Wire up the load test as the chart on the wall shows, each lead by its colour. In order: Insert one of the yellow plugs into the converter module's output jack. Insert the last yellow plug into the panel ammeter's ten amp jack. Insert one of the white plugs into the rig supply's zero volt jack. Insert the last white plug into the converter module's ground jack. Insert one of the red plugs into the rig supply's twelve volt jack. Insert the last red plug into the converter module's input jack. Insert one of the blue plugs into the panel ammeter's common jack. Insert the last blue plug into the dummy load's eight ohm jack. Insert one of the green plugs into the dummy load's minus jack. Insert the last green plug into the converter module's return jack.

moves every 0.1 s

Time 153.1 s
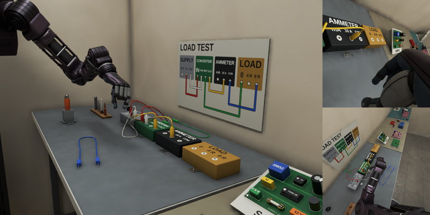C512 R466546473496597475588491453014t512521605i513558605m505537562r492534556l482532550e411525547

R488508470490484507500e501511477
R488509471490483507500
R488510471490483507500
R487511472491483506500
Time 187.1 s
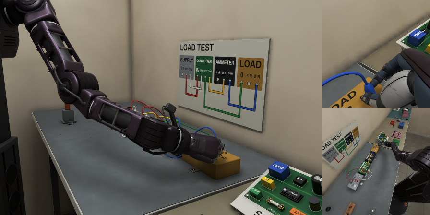C512 R538563420542552574588496452005t514527604i514551605m506538553r491536547l481535543e444524432

R499491504485500509500t500499500i499501500e488506497
R500491504483500510500e491502495
R500493503482500510500m500500502r500500501l500500501e495499494
R500493503482501511500t499500500r500499504l501499503e499497495
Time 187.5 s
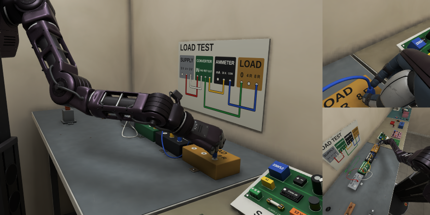C512 R538561420534574559588497453006t514526604i513552605m506537554r491536547l481535543e440526430

R500494503483501511500i500501500m500499506r500499503
R501494503483501511500m500500504r500498505l501499504
R501495504482500511500m499500504r500500503
R501495504482500511500m499501503r500501503l500500503
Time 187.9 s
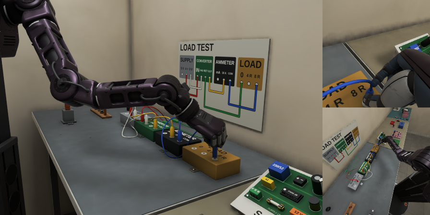C512 R538559420523588541588499453006t513526604i513553605m506537558r492534552l482534547e441524429

R501495504482500510500m500500502r500500502
R501495504482501510500m500500502
R501495504483501510500l500500501
R500496504485501509500r500499501
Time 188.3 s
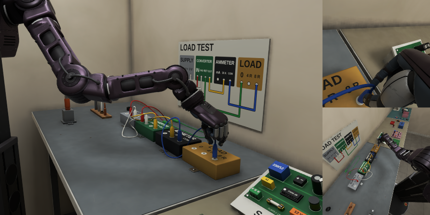C512 R538558421509599515588499452006t513526604i513553605m505537561r492534554l482534549e445521429

R501497503488500507500m500500501
R500498502493500504500
hold
Rl501499500
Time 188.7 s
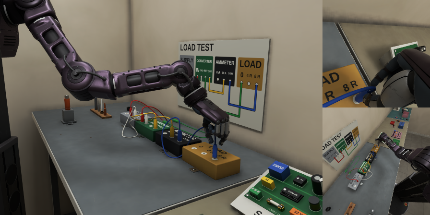C512 R539558421504600506588500452006t513526604i513553605m505537562r492534555l482534549e448519430

hold
Rl500499501
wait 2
R499500502
hold
R499500501
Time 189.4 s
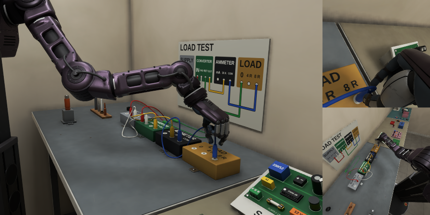C512 R539558421504600506588500452006t513526604i513553605m505537562r492534555l482532550e448519430

hold
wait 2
R497498501
R496497501t499504500i500495500
hold
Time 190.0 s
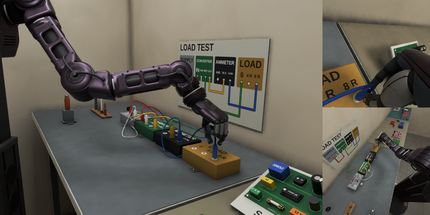C512 R538557421504600506588500452003t513528604i513551606m505537562r492534555l482532550e448520430

Ri500494500
Rt500504500i501494500
Rt500504500i501494499
Rt500504500i501494499
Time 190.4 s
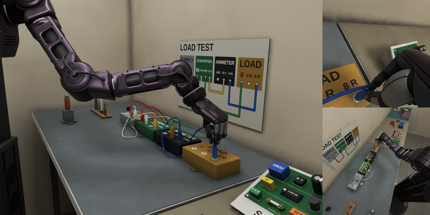C512 R538557421504600506588500452000t513532604i514545606m505537562r492534555l482532550e448520430

R499500502t500504500i501494498
R499502501t500505500
R499506501t500506500i501494498
R499508501t501505498
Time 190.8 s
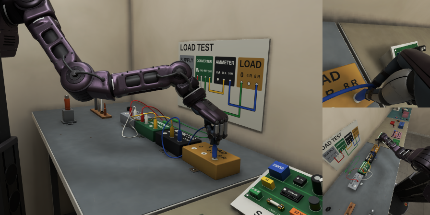C512 R538558421504600506588499452000t512533606i514544606m505537562r492534555l482532550e448520430

R499511501500500501500t501514495i502486495m500500498r500501498l501501498
R499514501t503522490i504478490m500500497r500500497
R499517500t502517494i503485494
R498517500t501516494i502487495m500500497r500500498l500500498
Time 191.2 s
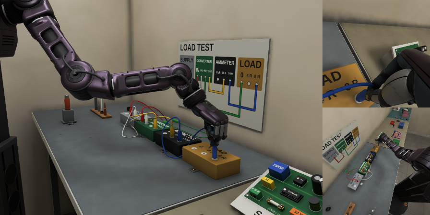C512 R538559421505600506588499452000t512532605i514542605m505537559r492534553l482533548e448519431

R498515500t502514495i502489496r500500498
R498508502t501508497i500495498m500500499r500500499l500500499
R497503503t501498499i498507500m500499503r500500502l500500501
R497499502t501490499i498515500m500500504r500500504
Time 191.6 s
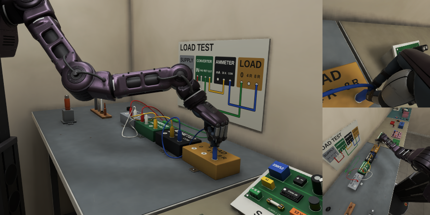C512 R539560421504600506588499452000t511532605i514543605m505537558r492534552l482533547e448520431

R497496501t502488500i499515500m500500504r500501503
R497494501t501489500i498513500r500500502l500500501
Rt500496500i499505500l500500501
Ri500501500l500500501
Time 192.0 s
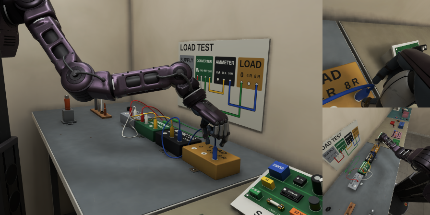C512 R538558421503600506588500452015t513520604i512559605m505537562r492534555l482533549e448520430

Ri500499500
hold
Rl501500501
R499498502499500499500
R498492503498500495500
R496484507497500491500
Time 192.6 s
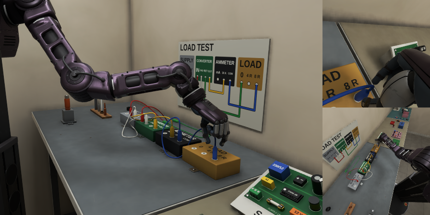C512 R538558421504600506588499452014t513521604i513558605m505537562r492534555l482533550e447520430

R493476518497498488500
R490472532497496486500
R488475544499492489500
R488482551501488493500
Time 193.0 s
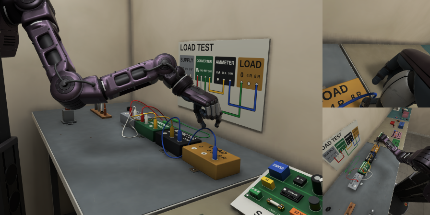C512 R536549430521598502588482455014t513521604i513558605m505537562r492534555l482533550e439526431

R489488554503486497500
R489492554505485500500
R488495555506485501500
R488498554506486502500
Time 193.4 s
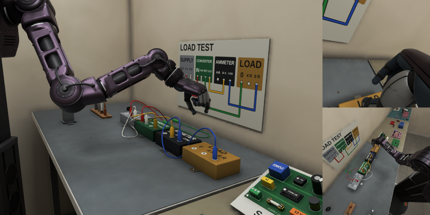C512 R531544454523597513595481474014t513521604i513558605m505537562r492534555l482533550e437529435

R488500555506486503500
R489501555506486504500
R489503554506486504500
R489504555507485504500
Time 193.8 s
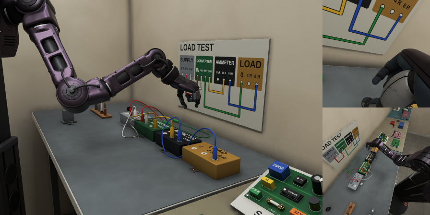C512 R526544476515596524599487491014t513521604i513558605m505537562r492534555l482533550e439531440

R489506555508486504500
R489508554508486505500
R490509553508486505500
R490510553508485505500
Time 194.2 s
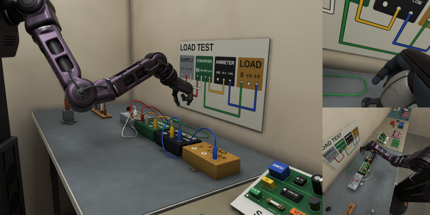C512 R522547495504594534599493508014t513521604i513558605m505537562r492534555l482533550e442532448

R490512553508485505500
R490514553508485505500
R490517551508485505500
R490520550509485505500
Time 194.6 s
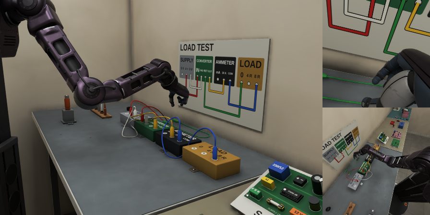C512 R518552517489589544596498528014t513521604i513558605m505537562r492534555l482533550e446532457

R491524547509484505500
R492527543508484505500
R495528531507486504500
R497526518506489503500
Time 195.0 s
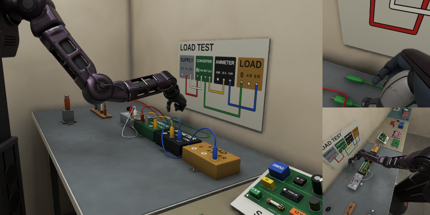C512 R514562535473583549588501548014t513521604i513558605m505537562r492534555l482533550e450530466

R498516507504493501500
hold
R499500500500500500500
hold
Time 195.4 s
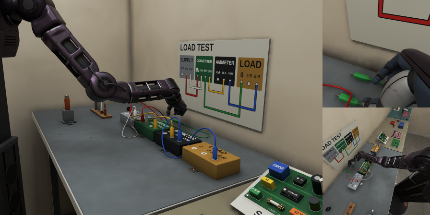C512 R513567538467580550583499555014t513521604i513558605m505537562r492534555l482533550e451529469

R499500500
hold
hold
R499499499
hold
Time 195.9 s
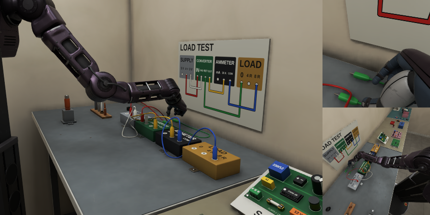C512 R514568538467580550584500555014t513521604i513558605m505537562r492534555l482533550e451529469

R499499499
hold
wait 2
R497510501
R494520503
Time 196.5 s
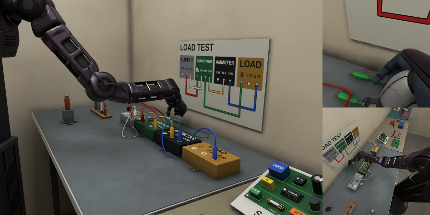C512 R514568538467580550584500555014t513521604i513558605m505537562r492534555l482533550e451529469

R491525508
R489524513
R488518515
R490510514
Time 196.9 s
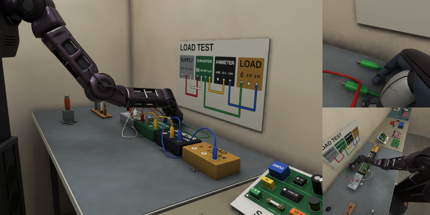C512 R510578542467580550583500555014t513521604i513558605m505537562r492534555l482533550e449530473

R492503510
R494501507
hold
Rt500501500i500499500
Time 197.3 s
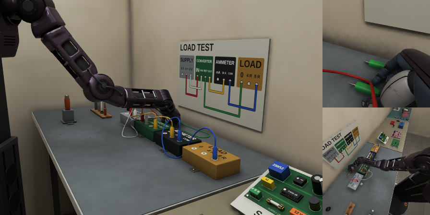C512 R508579545467580550584500555013t513521604i513558605m505537562r492534555l482533550e448531475

Rt500507499i501493499m500500499r500500499l500500499
Rt501513497i502487497m500500497r500500497l500500498
Rt501515496i502485496
Rt500512496i501489496m500500497l500500498
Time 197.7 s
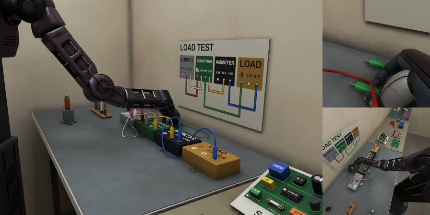C512 R508580545467580550584500555002t514529603i514550604m505537560r492534553l482533548e448531475

Rt500506499i501495499m500500497r500500498l500500498
Rt499502500i500499500r500500498
Rm500500497r500500498l500500498
Rt499503499i500496499r500500498
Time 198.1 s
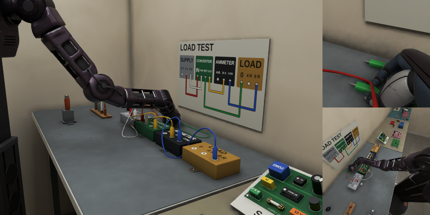C512 R508579545467580550584500555002t514529603i514551604m505537557r492533551l482533546e448531475

R500499498t500505499i501494499m500500498r500501498l500501498
R506496489t500507498i501492498m500500498
R513491478499500499500t500508498r500501498l500501498
R515483472494500496500t500509497i501491497m500501498
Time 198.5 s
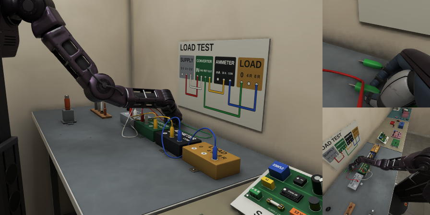C512 R509579543467580550584500555002t513529603i513550605m506537554r492534549l482534544e449530473

R512475472489500492500
R508469472485500490500r499501499
R505468472483500490500t501511496i502489496
R504468470482501489500t502514496i503486495
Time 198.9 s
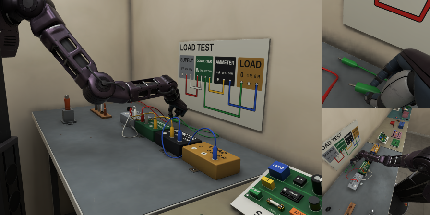C512 R515567529478591534584500555002t513529603i513550605m506538553r491535547l482535543e451529462

R503468467482501489500t502516494i503484493r500501499
R502469462483501489500t502518493i503482492
R502470458483500489500t503520491i503480490
R502473453483500489500t503522490i504479490e509479460
